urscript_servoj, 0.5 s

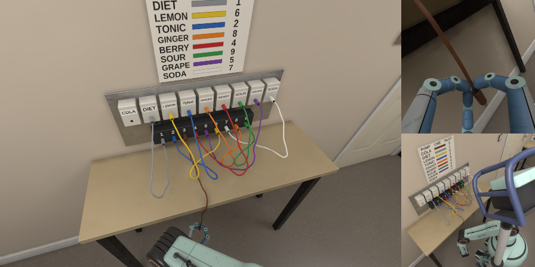R joints -40 107 75 -104 96 -20, 386 99 573, 82 -57 -2, -27 -36 -90, 8, tips 0 -4 133, 14 10 133, -13 7 132. Torso joints 262. Base. Camera 52 187 1515, 69 -20 -69, -28 -96 0
servoj([-0.7045, 1.8627, 1.3095, -1.8175, 1.6824, -0.3459])
rq_move(240)
set_thumb([0.000, -0.004, 0.133])
set_index([0.014, 0.010, 0.133])
set_middle([-0.013, 0.007, 0.132])
set_torso([0.262])
set_base([0.000, 0.000, 0.0000])

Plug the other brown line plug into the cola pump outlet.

servoj([-0.7448, 1.8001, 1.4121, -1.7722, 1.6896, -0.3059])
rq_move(255)
set_thumb([0.000, 0.007, 0.124])
set_index([0.001, 0.000, 0.123])
set_middle([0.000, 0.000, 0.124])
